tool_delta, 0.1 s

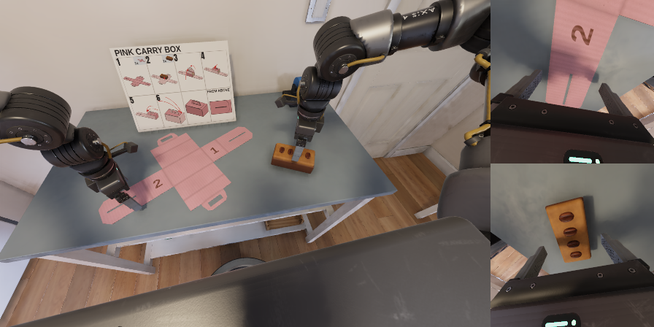R 174 417 385, 0 100 0, 29 0 96, 104. L -355 474 239, 0 100 0, 65 0 -76, 110. Camera 508, 0 80 59, 100 0 0

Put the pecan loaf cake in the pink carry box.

R500497522 L502500512501499501497
